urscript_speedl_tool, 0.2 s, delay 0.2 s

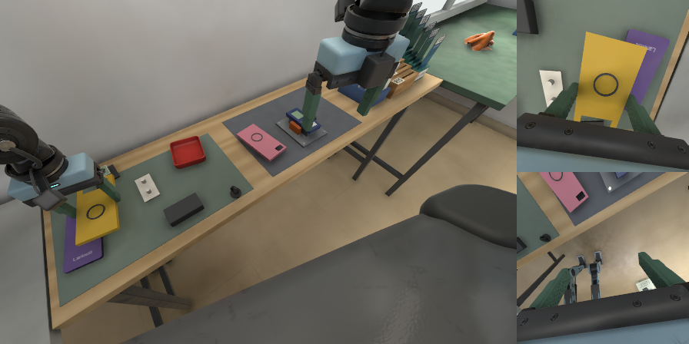R 142 225 295, 0 100 0, 93 0 36, 110. L -363 393 202, 0 100 -1, -89 0 -46, 76. Base. Camera 452, 0 80 59, 100 0 0

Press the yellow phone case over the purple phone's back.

speedl(in_tool([0.000, 0.000, 0.000, 0.00, 0.00, 0.00]), a=5) # right
rq_move(0) # right
speedl(in_tool([0.059, 0.119, 0.058, -0.17, -0.01, 0.00]), a=5) # left
rq_move(103) # left
set_base([0.000, 0.000, 0.00])
